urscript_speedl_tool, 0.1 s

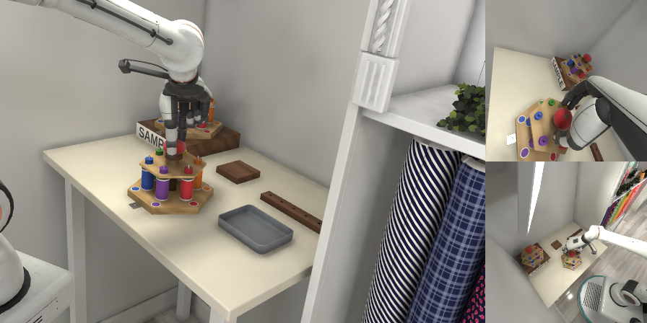R -113 443 1063, 2 100 0, 0 0 100, 65, tips 21 23 177, 33 109 178, 9 109 178, -14 57 94, -31 55 85. Camera 587, 5 41 91, 99 -12 0

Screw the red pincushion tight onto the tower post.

speedl(in_tool([-0.001, -0.004, -0.005, -0.01, 0.01, -1.30]), a=5)
rq_move(133)
set_thumb([0.000, 0.000, 0.000])
set_index([0.000, 0.000, 0.000])
set_middle([0.000, 0.000, 0.000])
set_ring([0.000, 0.000, 0.000])
set_little([0.000, 0.000, 0.000])
